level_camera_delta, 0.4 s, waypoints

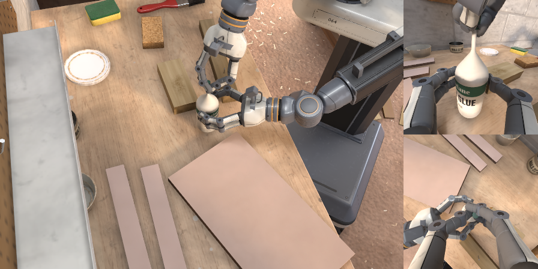R 54 732 590, -24 90 -36, -90 -6 43, 0, tips 0 -4 143, 12 -2 142, -12 12 147. L 52 820 593, -96 21 16, 17 0 99, 44, tips 0 32 145, 12 -28 146, -12 -30 146. Camera 1780, 4 85 53, 100 -5 0

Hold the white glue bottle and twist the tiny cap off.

R505497504499428520501t500525483i500486492m500473486 L501503501500500500485t500468489i500528490m500527491
